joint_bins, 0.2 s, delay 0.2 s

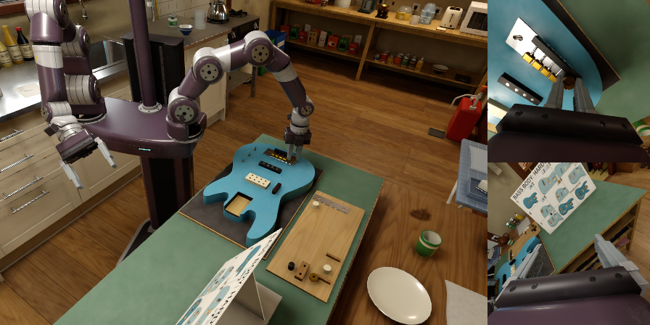R joints -18 -9 41 126 -50 -45 -136, 377 43 1090, 48 72 -49, 64 -68 -37, 94. L joints 110 30 27 87 1 36 -96, -81 582 935, 1 -1 -100, -24 97 -1, 22. Torso joints 743. Base. Camera 965 549 1684, -78 -12 -61, -20 98 6

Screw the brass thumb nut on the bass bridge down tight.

128 128 128 128 128 128 128 255 128 128 128 128 128 127 212 101 128 128 128 128
